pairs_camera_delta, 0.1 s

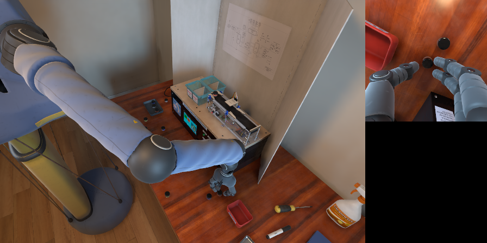R 205 364 1086, 0 71 71, -79 -43 43, 31, tips 0 -27 177, 15 26 178, -15 26 178. Base. Camera 1077, 1 -71 -71

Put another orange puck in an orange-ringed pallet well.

position x=-1 y=+11 z=+13 grip=+1 thumb thumb_x=+0 thumb_y=+0 thumb_z=+0 index index_x=+0 index_y=+0 index_z=+0 middle middle_x=+0 middle_y=-1 middle_z=+0 | base forward=+0 left=+0 turn_left=+0.0
